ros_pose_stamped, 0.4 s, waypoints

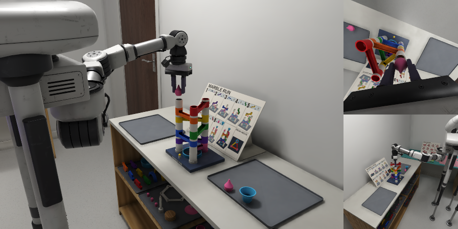R 767 286 322, 0 0 -100, -45 89 0, 33. Base. Camera 47 -677 662, 54 76 -35, 81 -58 -2
pose: {position: {x: 0.7673, y: 0.2865, z: 0.3221}, orientation: {x: -0.234, y: 0.972, z: -0.002, w: 0.002}}
gripper: {position: 0.0327}
base: {forward: 0.0000, left: 0.0000, turn_left: 0.000}

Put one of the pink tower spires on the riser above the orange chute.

pose: {position: {x: 0.7677, y: 0.2847, z: 0.3032}, orientation: {x: -0.234, y: 0.972, z: -0.002, w: 0.002}}
gripper: {position: 0.0279}
base: {forward: 0.0001, left: 0.0002, turn_left: 0.000}
